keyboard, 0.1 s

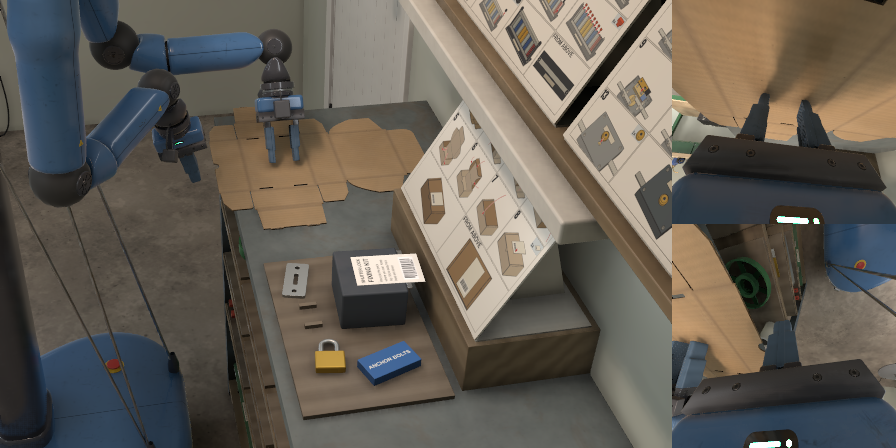R -252 1111 1699, 23 96 19, -95 26 -17, 0. L -73 1104 1765, 11 86 -49, 98 -1 21, 39. Base. Camera 1124, 2 59 81, 100 -3 0

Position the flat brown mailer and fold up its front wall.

R> d1
